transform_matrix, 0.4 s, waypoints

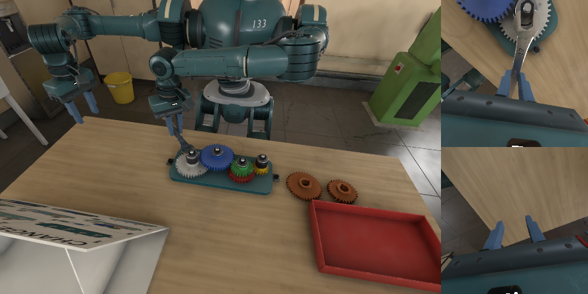R 366 -410 120, -1 0 -100, 97 -25 -1, 46. L 336 -152 77, 0 0 -100, 62 -78 0, 17. Base. Camera 822 56 502, -71 -10 -69, -16 99 3
right matrix: 0.249 0.968 -0.006 0.366 0.968 -0.249 0.001 -0.410 -0.001 -0.006 -1.000 0.120; gripper: 0.046
left matrix: 0.783 0.622 -0.003 0.336 0.622 -0.783 -0.004 -0.152 -0.004 0.001 -1.000 0.077; gripper: 0.017
base: 0.000 0.000 0.000

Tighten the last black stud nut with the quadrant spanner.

right matrix: 0.249 0.968 -0.006 0.365 0.968 -0.249 0.000 -0.410 -0.001 -0.006 -1.000 0.121
left matrix: 0.828 0.561 -0.005 0.335 0.561 -0.828 -0.002 -0.143 -0.005 -0.001 -1.000 0.078; gripper: 0.000
